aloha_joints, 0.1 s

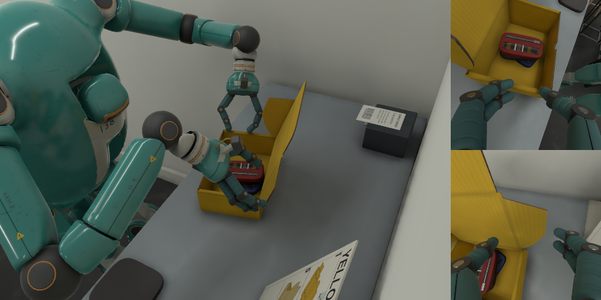R joints 47 47 -32 125 34 -84 147, 519 -143 157, 68 20 -71, 14 -98 -15, 90, tips 0 -54 146, 12 53 147, -12 53 147. L joints 45 50 -30 105 87 -79 55, 434 122 85, -2 -59 -81, -99 -11 11, 41, tips 0 31 145, 12 -27 146, -12 -27 146. Torso joints 474. Base. Camera 618 -698 759, -20 72 -67, 98 20 -8
[0.782, 0.874, -0.523, 1.840, 1.525, -1.384, 0.961, 0.32, 0.000, 0.031, 0.145, 0.012, -0.027, 0.146, -0.012, -0.027, 0.146, 0.818, 0.816, -0.550, 2.181, 0.592, -1.463, 2.561, 0.72, 0.000, -0.054, 0.146, 0.012, 0.053, 0.147, -0.012, 0.053, 0.147, 0.474, 0.000, 0.000, 0.000]

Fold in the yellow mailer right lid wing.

[0.775, 0.873, -0.533, 1.840, 1.500, -1.377, 0.956, 0.32, 0.000, 0.028, 0.145, 0.012, -0.028, 0.146, -0.012, -0.028, 0.146, 0.712, 0.820, -0.538, 2.170, 0.453, -1.246, 2.526, 0.74, 0.000, -0.055, 0.146, 0.012, 0.054, 0.147, -0.012, 0.055, 0.147, 0.473, 0.000, 0.000, 0.000]
